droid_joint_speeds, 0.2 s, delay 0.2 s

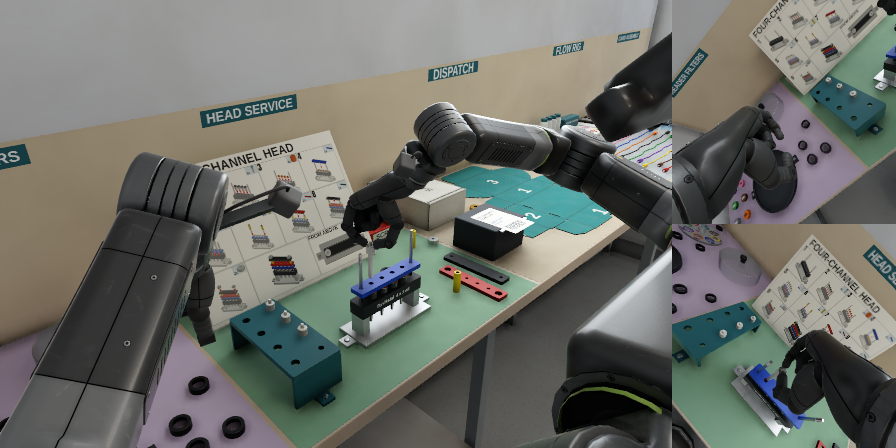R joints 106 28 -75 105 73 -82 59, 503 -8 1012, -3 8 -100, 94 35 0, 3, tips 18 33 107, 18 58 108, 6 45 63, -10 42 56, -22 42 51. L joints 136 76 -97 117 92 -81 33, 443 320 1053, 0 0 -100, -99 17 0, 12, tips 18 -28 107, 17 -66 108, 7 -43 74, -10 -40 66, -22 -39 59. Torso joints 198. Base. Camera -10 476 1390, 70 -57 -43, -64 -77 -4

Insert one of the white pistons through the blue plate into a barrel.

[-0.01, 0.00, 0.00, 0.01, -0.01, 0.00, 0.01, 1.00, 0.000, 0.000, 0.000, 0.000, 0.000, 0.000, 0.000, 0.000, 0.000, 0.000, 0.000, 0.000, 0.000, 0.000, 0.000, 0.00, 0.00, 0.00, 0.00, 0.00, 0.00, 0.00, 0.88, 0.000, 0.000, 0.000, 0.000, 0.000, 0.000, 0.000, 0.000, 0.000, 0.000, 0.000, 0.000, 0.000, 0.000, 0.000, 0.000, 0.000, 0.000, 0.00]
